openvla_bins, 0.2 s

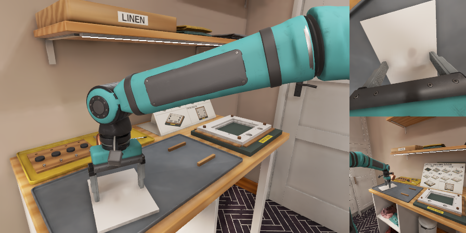R -139 183 507, -1 95 30, -88 13 -45, 100. Base. Camera 352, 1 -95 -30

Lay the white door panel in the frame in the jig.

140 124 143 128 120 126 232 128 128 128
